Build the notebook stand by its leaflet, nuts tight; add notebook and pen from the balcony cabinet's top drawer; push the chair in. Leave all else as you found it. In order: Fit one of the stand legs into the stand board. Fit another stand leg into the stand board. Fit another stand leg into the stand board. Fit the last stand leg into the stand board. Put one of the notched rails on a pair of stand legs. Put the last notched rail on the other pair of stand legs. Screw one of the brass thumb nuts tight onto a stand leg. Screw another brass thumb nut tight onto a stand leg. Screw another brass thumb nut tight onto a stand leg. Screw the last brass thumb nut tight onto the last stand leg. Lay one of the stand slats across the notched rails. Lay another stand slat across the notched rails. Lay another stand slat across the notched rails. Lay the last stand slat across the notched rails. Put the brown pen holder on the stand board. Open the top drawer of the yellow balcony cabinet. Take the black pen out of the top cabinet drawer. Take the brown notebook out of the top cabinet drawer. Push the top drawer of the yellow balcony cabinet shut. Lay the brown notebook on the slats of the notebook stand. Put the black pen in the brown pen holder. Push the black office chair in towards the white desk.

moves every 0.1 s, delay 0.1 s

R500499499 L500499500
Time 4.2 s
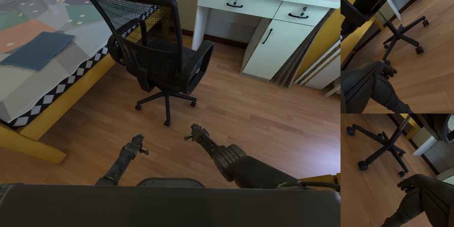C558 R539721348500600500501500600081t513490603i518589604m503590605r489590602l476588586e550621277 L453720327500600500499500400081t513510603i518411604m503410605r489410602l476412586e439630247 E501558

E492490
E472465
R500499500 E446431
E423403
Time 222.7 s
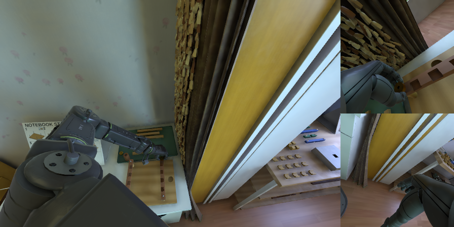C545 R578720230497600491531510595081t513490603i518589604m503590605r489590602l476588586e571617164 L487694350500600501402500478017t513476604i520446605m505446605r492466549l482467544e425590327 E535545

L499499499499560501500
L499499499499563501500
L499500499500567501500
L500500499500569501500
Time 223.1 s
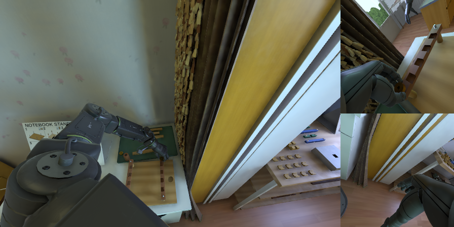C545 R578720230497600491531510595081t513490603i518589604m503590605r489590602l476588586e570618164 L487694350500600500409500541017t512476604i520446605m505446605r492466548l482466544e433590331 E535545

L500499499500571501500
L500499499500573501500
L500499500500574501500
L500499500500574501500
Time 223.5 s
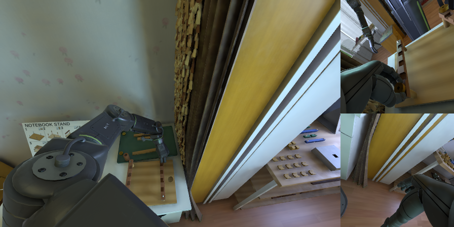C545 R578720230497600491531510595081t513490603i518589604m503590605r489590602l476588586e570618164 L486694349501600501463500593017t512476604i520446605m505446605r492466548l482466544e449594334 E535545

L500499500500565501500
L500499500500553502500t503483495r500499499l500499499
L500499500500534502500
L500499500500518501500
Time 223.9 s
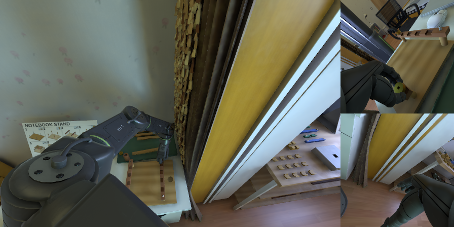C545 R578720230497600491531510595081t513490603i518589604m503590605r489590602l476588586e570618164 L486694350500600500529500596017t512476604i520446605m505446605r492465548l482466543e462596334 E535545

Lt501489497i499504499m500505498r500499499
hold
Li499505499
hold
Lt500492498i499504499m500504498
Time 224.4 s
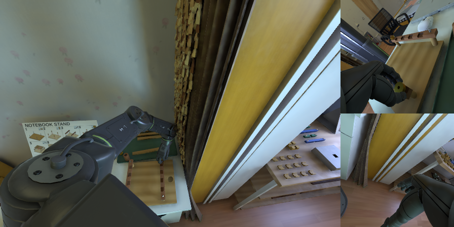C545 R578720230497600491531510595081t513490603i518589604m503590605r489590602l476588586e570617164 L486694350500600500539500592018t513475604i520445605m505445605r492464547l482465543e466596334 E535545

L499500499500498500500t500497499i500502499m500501499
L499500499500494500500t500501500i500499500m500499500
L499500499500485500500t500501500i500499500m500499500
L499499499500474500500t500502500i500498500m500498500
L499499499500457500500t500502500i500497500m500497500
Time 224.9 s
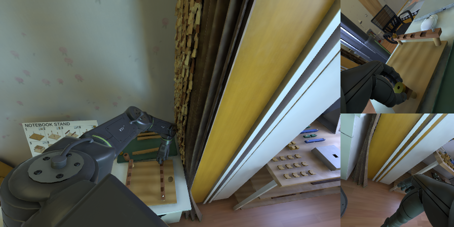C545 R578720230497600491531510595081t513490603i518589604m503590605r489590602l476588586e570618164 L486694350500600500531500595021t513477604i520444605m505444605r492464547l482465543e465596334 E535545

L499499499501443500500t500505500i500495500m500495500r500501501l500500501e465496503
L499499499500432500500t500505500
L499499500500427499500m500497500r500500504l500501503
L499499500500425499500r500501504l501503504
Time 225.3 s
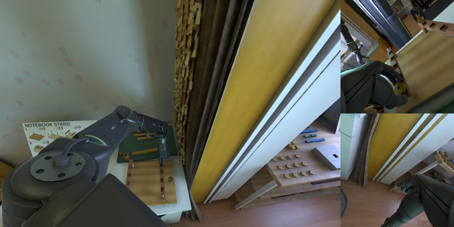C545 R578720230497600491531510595081t513490603i518589604m503590605r489590602l476588586e570617164 L486694349499600500473499596030t513482604i520439605m505440605r492465548l482465543e456595334 E535545

L499499500500425499500r500501506l501502505
L500498500500425499500i499499500
L501498500500425499500r500501504
L500499500500427499500i499498500r500500502l500500501
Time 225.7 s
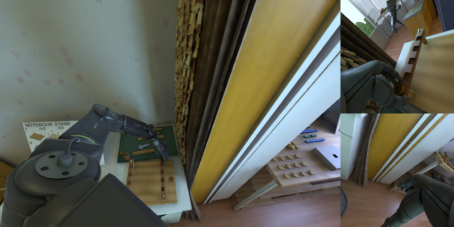C545 R578720231497600491531510595081t513490603i518589604m503590605r489590602l476588586e571618164 L487694350499600500412499547032t513483604i520440605m505439605r492466554l482468549e439592333 E535545

L499498500501428499500l500500501
L498498499501430499500
L497499498501432500500
L498499498501432500500
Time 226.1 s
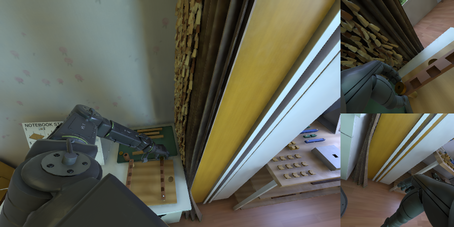C545 R578720230497600491531510595081t513490603i518589604m503590605r489590602l476588586e570618164 L487694350500600500404500472033t513483604i519438605m505439605r492466555l482468550e426589329 E535545

L499499498501432500500i500501500
L499499498501431500500
L499500497501431500500
L499500497501430500500e520530491
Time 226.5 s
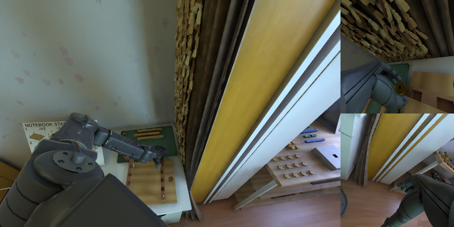C545 R578720230497600491531510595081t513490603i518589604m503590605r489590602l476588586e570618164 L487694351500600500448500415032t513483604i519439605m505439605r492466555l482467550e423594324 E535545

L499500497501432501500
L500500497500440501500
L500500497500452501500
L500500497500469501500
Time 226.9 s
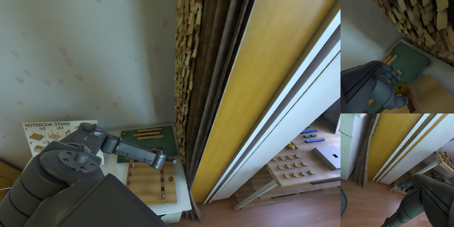C545 R578720231497600491531510595081t513490603i518589604m503590605r489590602l476588586e570618164 L486694350501600500516500401032t513483604i519439605m505439605r492466555l482467550e429603321 E535545

hold
hold
hold
hold
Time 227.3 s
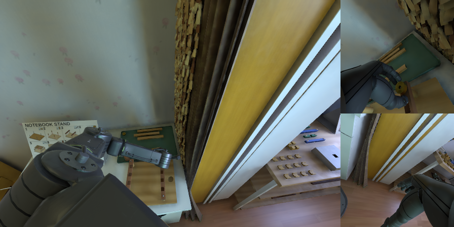C545 R578720230497600491531510595081t513490603i518589604m503590605r489590602l476588586e570618164 L486694350500600500535500407032t513483604i519439605m505439605r492466555l482467550e433607320 E535545

hold
L501500500500501500500t500495500i500505500m500505500
L502500501500502500500t500490500i500510500m500510500
L502500501500503500500t500495500i500501500m500502500
L501499500501504500500t500499500i501500500m500501500
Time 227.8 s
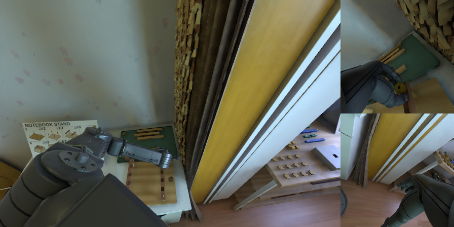C545 R578720231497600491531510595081t513490603i518589604m503590605r489590602l476588586e570618164 L487694350500600500534500406021t512478604i520445605m505445605r492466555l482467550e433607320 E535545

L500499499501504500500t501499500i500501500m500501500
L499499499500506500500t501491498i500506499m500506499r500500499l500500499
L499500499500514500500t502485496i499509498m500508498r500500497l500500498
L499500500500525500500t502482494i499509497m499509496l501500498e488487505
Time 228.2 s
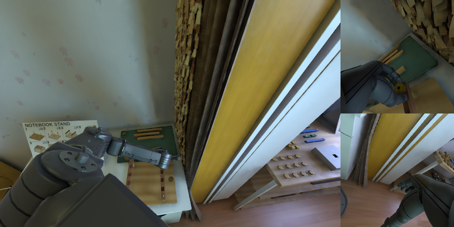C545 R578720230497600491531510595081t513490603i518589604m503590605r489590602l476588586e570618164 L487694350500600500530500404019t513477604i520445605m505445605r492466555l482467549e433607320 E535545

L500500500500538500500i499508498l501499498
L499499500500548500500t500483495r499500498l501499498
L499499500500554500500m500508497r499500498
L499499500500557499500r500500498l500500498
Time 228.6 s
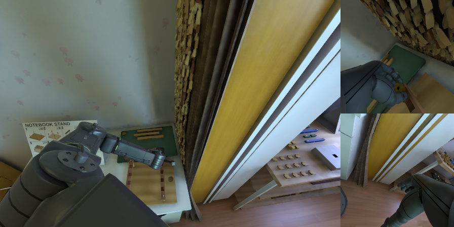C545 R578720231497600491531510595081t513490603i518589604m503590605r489590602l476588586e570618165 L487694350499600500490500400017t514476604i520447605m504447604r492466552l483467547e428602322 E535545

L499499500500559499500e485475508
L499499500499560500500t498483494r500500498l500500498
L499499500499560500500
L499500500499559500500
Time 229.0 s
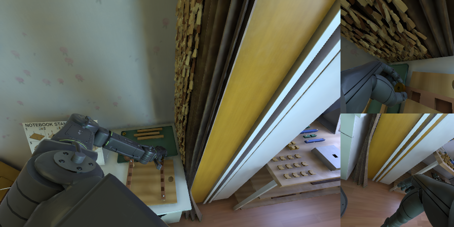C545 R578720231497600491531510595081t513490603i518589604m503590605r489590602l476588586e571618164 L487694350499600500434500425016t514477604i520448605m505447604r492466550l482467545e423595324 E535545

L499499500500557500500r500499498l500499499
L499499500500556500500
L499499500500555500500
L499499500499556500500e524500512
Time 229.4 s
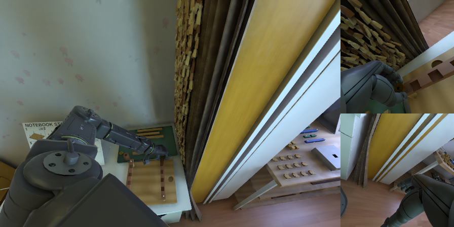C545 R578720231497600491531510595081t513490603i518589604m503590605r489590602l476588586e570618164 L487694350500600501403500477016t514476604i520448605m505447605r492465548l482466543e425590328 E535545

L499499500499558500500
L499500500499562500500
L499500500500565501500
L499500500500568501500
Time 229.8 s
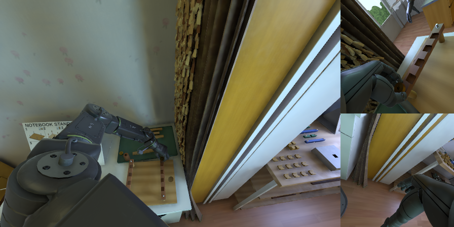C545 R578720230497600491531510595081t513490603i518589604m503590605r489590602l476588586e571618164 L487694350501600500408500539016t514476604i520448605m505447605r492465548l482466543e433591331 E535545

L499500501500570501500
L500500500500572501500t497483495r500499499l500499499
L500500500500573501500
L500500500500572501500
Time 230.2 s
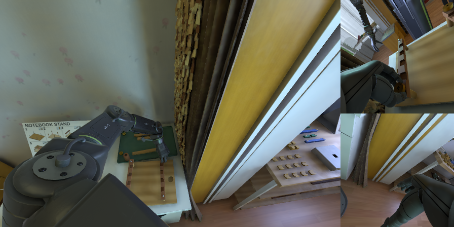C545 R578720231497600491531510595081t513490603i518589604m503590605r489590602l476588586e570618164 L487694350501600500460500591016t513476604i520447605m505447605r492465547l482465543e449595334 E535545

L500499501500564501500
L500499500500552501500
L500499500500534501500
hold
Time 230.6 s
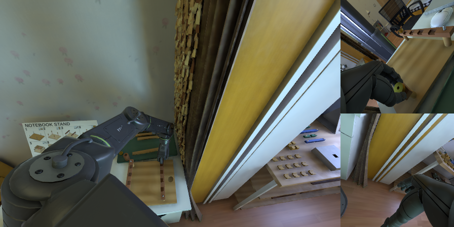C545 R578720230497600491531510595081t513490603i518589604m503590605r489590602l476588586e570618164 L486694350500600500524500597016t513476604i520447605m504446605r492464547l482465542e463596334 E535545

hold
hold
hold
L500500499500498500500t497488496i499506498m500506498
L500500499500495500500t499496499i500502499m500502499
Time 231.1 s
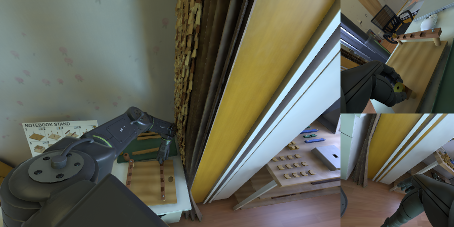C545 R578720230497600491531510595081t513490603i518589604m503590605r489590602l476588586e570618164 L487694350500600500534500594016t513476604i520447605m504446605r492464547l482465542e466596334 E535545

L500500499500485500500t500501500i500499500m500499500
L500500499500474500500t500501500i500499500m500499500e490499501
L500500499501457500500t500502500i500498500m500498500
L499500500501442500500t500502500i500497500m500498500
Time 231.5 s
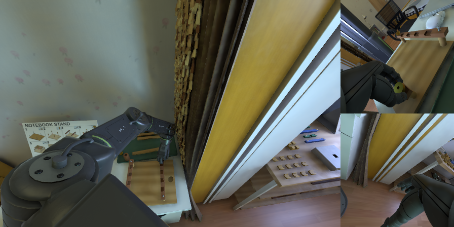C545 R578720230497600491531510595081t513490603i518589604m503590605r489590602l476588586e570618164 L487694350500600500522500598020t513477604i520446605m504445605r492464547l482465542e464597333 E535545

L499500500500432500500t500505500i500493500m500494500r500500501l500501501
L499500500500427499500i499492500m501493500r500502503l501502502
L499499500500425499500i499492500m501493500r500501505l500501503
L499499500500424499500t499502500i499494501m501494501r500501503l501502504
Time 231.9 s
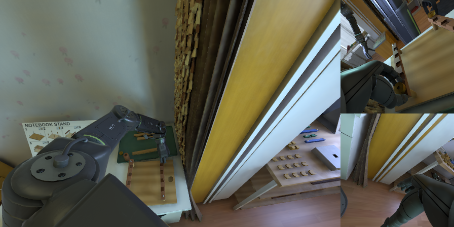C545 R578720230497600491531510595081t513490603i518589604m503590605r489590602l476588586e570617164 L487694350499600500458499591028t513481604i520441605m505441604r492465548l482466543e452595334 E535545

L501498501501424499500m500500501r500500502l500501505
L501499500500426499500r500499503
L499500500500436499500r500500503
L498499499500449499500i500502500l500500501
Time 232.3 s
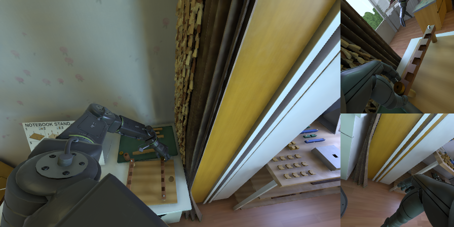C545 R578720231497600491531510595081t513490603i518589604m503590605r489590602l476588586e571618164 L487694350499600500405499532034t512483604i519436605m505437606r492466552l482467548e434591332 E535545

L498498499501467499500r499500502l500500501
L498499498
Lr500500501
hold
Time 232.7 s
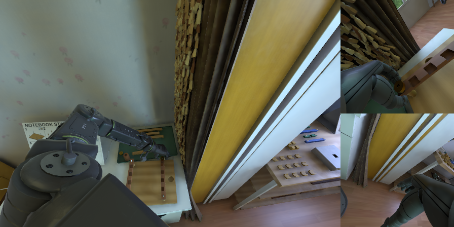C545 R578720230497600491531510595081t513490603i518589604m503590605r489590602l476588586e571617164 L487694350500600500401500487033t512483604i519438606m505438606r491466555l482467550e427590329 E535545

L500499499500500500500
hold
hold
hold
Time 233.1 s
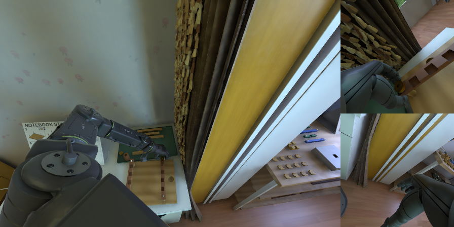C545 R578720230497600491531510595081t513490603i518589604m503590605r489590602l476588586e570617164 L487694350500600500401500486033t512483604i519438605m505438606r492466555l482467550e427590329 E535545

L501499498500501500500t500497500i501503500m500504500
L503499498500502500500t500492500i501509500m500506500
L503499498500503500500t500490500i500506500
L502499499500504500500t500496500i500506500m500506500
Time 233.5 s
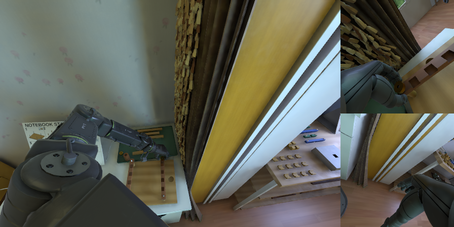C545 R578720230497600491531510595081t513490603i518589604m503590605r489590602l476588586e570617164 L487694350500600500401500487024t512479604i520443606m505442606r492466555l482467550e427589329 E535545

L501500499500504500500t500496500i500501500m500505500
L500500499500507500500t501495499i499505499m500503499
L500500499500515500500t501488496i499507498m500505497r500500498l501500498
L500499499500524500500t502482494i499510497m500507496
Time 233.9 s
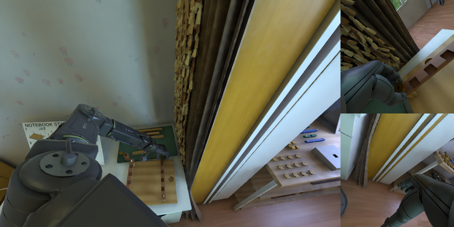C545 R578720230497600491531510595081t513490603i518589604m503590605r489590602l476588586e570617164 L488694350500600500400500493019t513477605i520445606m505445606r492466555l482467550e428589329 E535545

L500499499500530500500r500500498
L500499499500532500500t501482494i498511497m500507497r500500498l501500498
L500499499500529500500t499483494i498510497r500500498
L500499498500523500500r500500498l500500498
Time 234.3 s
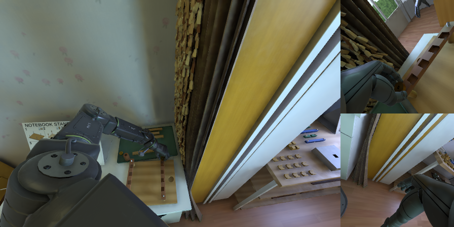C545 R578720230497600491531510595081t513490603i518589604m503590605r489590602l476588586e571617164 L488694350500600500403500523016t516475604i520446606m505447605r492466552l483467547e431590330 E535545

L500499498500515500500
L499499498t494483494m500506498r500500498l500500498
hold
hold
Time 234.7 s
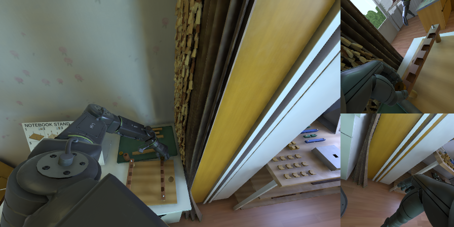C545 R578720230497600491531510595081t513490603i518589604m503590605r489590602l476588586e570617164 L488694350500600500408500538017t518475604i519445606m505447605r492466550l482467545e434591331 E535545

Lt492483494i500512496r500500498l500499499
hold
L499499498500503500500t491480492i499514495m501507497r499499498l500499499
L499499498500517500500t492477491i499515495m500509497l500499499
L499499498500531501500t492476490
L499499498500538501500i499516494r500499499l500499499
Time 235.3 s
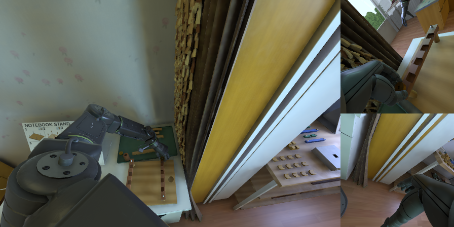C545 R578720230497600491531510595081t513490603i518589604m503590605r489590602l476588586e570617164 L488694350500600500409500542017t517475604i519444606m505447605r491465548l482466544e435591332 E535545

L499499498500535501500t491476490i500516495
L499499499500524501500t489477491m501507497r500499499
hold
Lt504481493i499517495m500505497
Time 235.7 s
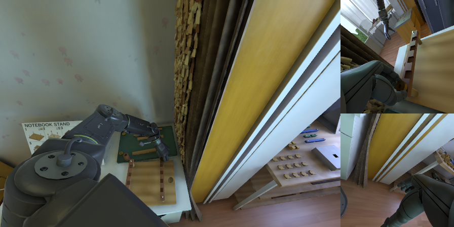C545 R578720230497600491531510595081t513490603i518589604m503590605r489590602l476588586e570617164 L488694350500600500430500571014t511473604i519441606m505451604r491464547l482465543e442593333 E535545

L498499499t509494499i498511497m500503499
Lt508501502i499505499m500503500
Lt506503502i500503499m500501500
L499500500500502500500t506504503i500502500m500501501
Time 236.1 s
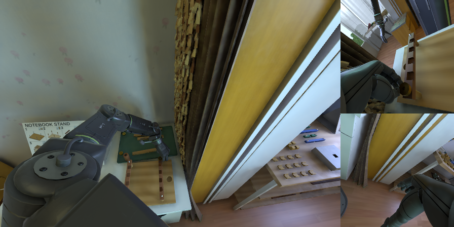C545 R578720230497600491531510595081t513490603i518589604m503590605r489590602l476588586e570617164 L488694350500600500434500575000t507462600i519452604m505452603r491464547l482465543e444593333 E535545

L498500499500515500500t505505502r500500501l500500501
L498500499500528500500t505505502i500501500m500500501r500501503l500501502
L498501499500534500500t505505502r500501504l501501503
L498500500500531500500l501501503
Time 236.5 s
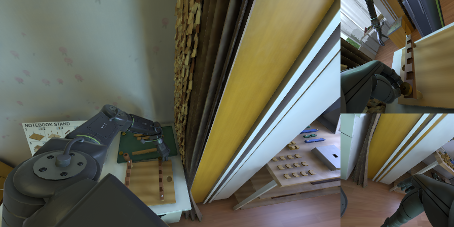C545 R578720230497600491531510595081t513490603i518589604m503590605r489590602l476588586e570617164 L488694350500600500443500582000t508465602i520452605m505453605r492464548l482465544e447594334 E535545

L498500500500521500500t504504502r500501503l501501503
Li500502500
Lm500499500r500500502
Li500502500r500500502l500500501
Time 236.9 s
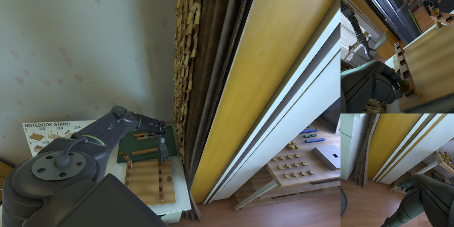C545 R578720230497600491531510595081t513490603i518589604m503590605r489590602l476588586e570617164 L488694350500600500468500595004t510468603i520451605m505452605r492466552l482467547e453595334 E535545

Ll500500501
Ll500500501
L498499501t503501500l500500501
L498495501501500500500r500500501
L498489500e495488507
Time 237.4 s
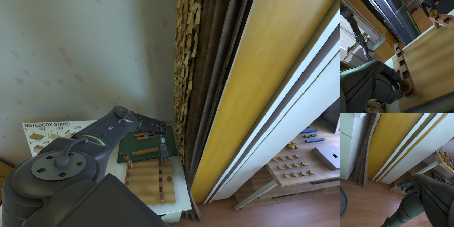C545 R578720230497600491531510595081t513490603i518589604m503590605r489590602l476588586e570617164 L488694350500600500469500595006t510469604i520450606m505451605r492466554l482467549e454596334 E535545

L498484500
L499481499
hold
L500491499t500503501i500497500m500497501r500500501l500500501
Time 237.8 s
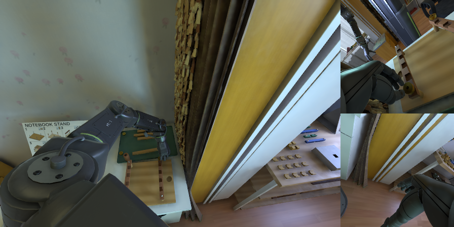C545 R578720230497600491531510595081t513490603i518589604m503590605r489590602l476588586e570617164 L488689350500600501469499595006t512470604i520452606m505451605r492466555l482467549e451591336 E535545

hold
Lm500497500
hold
hold
Lt500504500i500495500m500496500
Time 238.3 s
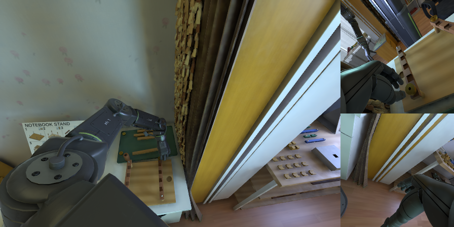C545 R578720230497600491531510595081t513490603i518589604m503590605r489590602l476588586e570617164 L488688350500600500469500595012t512473605i520449606m505448605r492466555l482467550e450589337 E535545

Lt501510500i500490500m500490500
Li500490500
hold
Lt500503500
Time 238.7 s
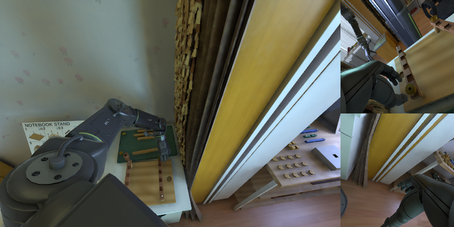C545 R578720230497600491531510595081t513490603i518589604m503590605r489590602l476588586e570617164 L488688350500600500469500595029t513481605i520440606m505439605r492466555l482467550e450589337 E535545

hold
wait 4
L488499502500488500500t500501500i500499500m500499500
L477499505500475500500
L466499508500463500500m500499500
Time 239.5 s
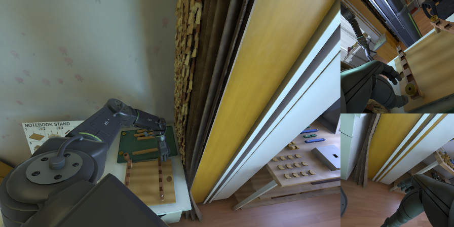C545 R578720230497600491531510595081t513490603i518589604m503590605r489590602l476588586e570617164 L487688350500600500467500594033t513483605i520438606m505438605r492466555l482467550e450589336 E535545

L462499509500458500500
L459499509500456500500
L460498510500456500500
L460498510500456500500
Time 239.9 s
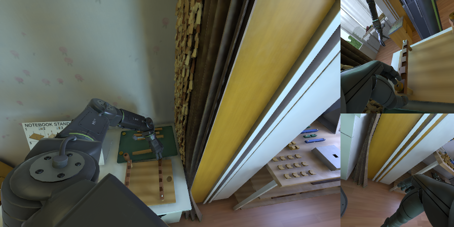C545 R578720230497600491531510595081t513490603i518589604m503590605r489590602l476588586e570617164 L477688353499600500432500573034t513484605i520437606m505437605r492466555l482467550e436587334 E535545

L460498509500456499500
L459498509501456499500
L459498509501456500500
L459498509501456500500
